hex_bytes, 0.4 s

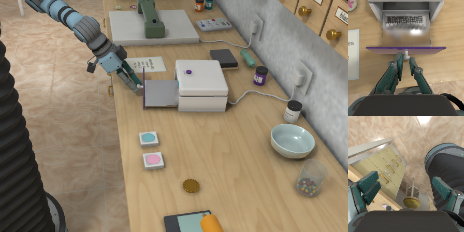R -359 572 323, 25 96 13, -90 19 39, 120. L -94 631 937, 56 83 5, 8 0 -100, 17. Camera 673, 4 63 78, 100 -6 0

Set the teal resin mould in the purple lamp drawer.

8008008008008008000007F48037F3800800800A70
